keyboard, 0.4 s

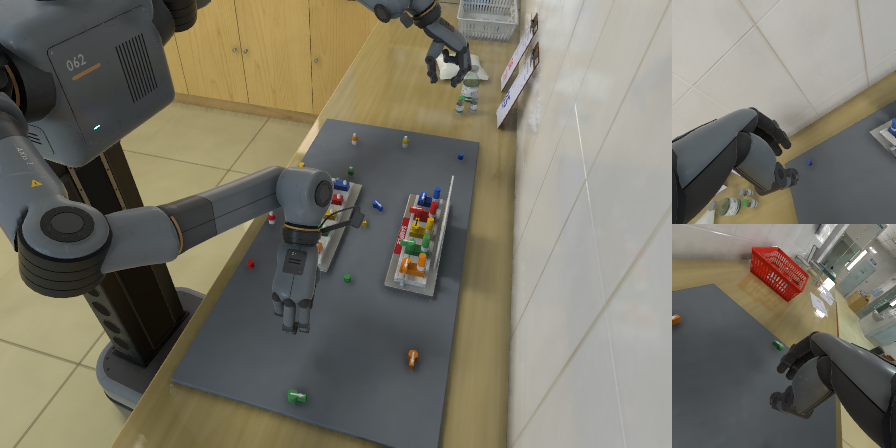R -55 674 480, 0 100 1, -23 0 -97, 29, tips 16 24 123, 26 69 124, 6 70 124, -13 40 67. L 257 505 1031, 0 100 0, -98 0 20, 30, tips 17 -24 123, 26 -70 125, 6 -70 125, -13 -40 67. Base. Camera 755, 0 69 72, 100 0 0

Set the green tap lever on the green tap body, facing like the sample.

R> a10 f18 s86 x1
